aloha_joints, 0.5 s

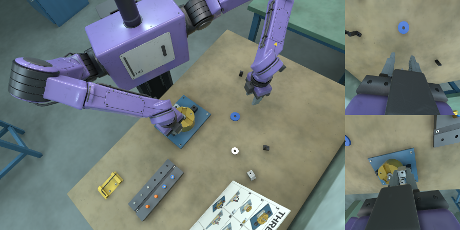R joints 142 13 43 121 -28 -47 57, 369 -29 133, -4 14 -99, 31 -94 -15, 22. L joints 151 70 24 126 -54 -89 -28, 401 309 131, 0 0 -100, -99 15 0, 40. Torso joints 785. Base. Camera 678 -67 898, -44 6 -90, 43 89 -15
[2.627, 1.218, 0.424, 2.207, -0.934, -1.546, -0.496, 0.42, 2.472, 0.225, 0.750, 2.112, -0.497, -0.827, 1.000, 0.23, 0.785, 0.000, 0.000, 0.000]

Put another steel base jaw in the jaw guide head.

[2.628, 1.218, 0.425, 2.208, -0.934, -1.545, -0.496, 0.42, 2.409, 0.032, 0.830, 2.052, -0.490, -0.711, 1.044, 0.14, 0.785, 0.000, 0.000, 0.000]
